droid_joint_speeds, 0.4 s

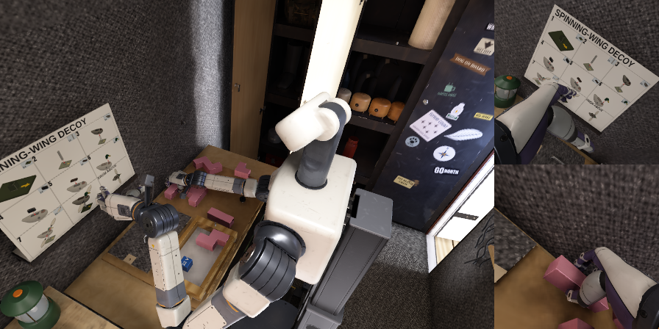R joints 25 12 -17 63 -12 -30 24, 710 -257 803, 36 -16 -92, 93 3 36, 38, tips 15 18 124, 24 71 125, 7 71 125, -10 40 63, -21 39 57. L joints 26 21 -14 135 13 -79 96, 559 135 1221, 60 -72 -36, -77 -64 -3, 96, tips 15 12 123, 21 -106 124, 4 -106 125, -13 -107 122, -28 -104 102. Torso joints 791. Base. Camera 16 535 1841, 27 -71 -65, -91 -41 7

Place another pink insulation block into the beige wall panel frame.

[-0.03, 0.25, -0.17, 0.51, 0.50, -0.34, -0.30, 0.76, 0.000, 0.000, 0.000, 0.000, 0.000, 0.000, 0.000, 0.000, 0.000, 0.000, 0.000, -0.011, 0.000, 0.000, -0.007, 0.00, 0.00, 0.00, 0.01, 0.00, 0.00, 0.00, 0.00, 0.000, 0.000, 0.000, 0.000, 0.000, 0.000, 0.000, 0.000, 0.000, 0.000, 0.000, 0.000, 0.000, 0.000, 0.000, 0.000, 0.000, 0.000, 0.000]
